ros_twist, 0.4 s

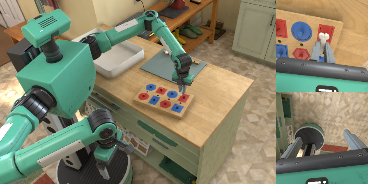R 523 -335 1133, 0 0 -100, 0 -100 0, 110. L 598 313 917, 0 1 -100, 99 -15 0, 12. Base. Camera 850 -691 1882, -35 65 -68, 92 39 -10

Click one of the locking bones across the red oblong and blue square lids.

right_twist: {linear: {x: 0.000, y: -0.001, z: -0.001}, angular: {x: 0.00, y: 0.00, z: 0.00}}
right_gripper: {position: 0.110}
left_twist: {linear: {x: 0.006, y: -0.084, z: -0.073}, angular: {x: -0.01, y: 0.01, z: 0.02}}
left_gripper: {position: 0.000}
cmd_vel: {linear: {x: 0.000, y: 0.000}, angular: {z: 0.000}}
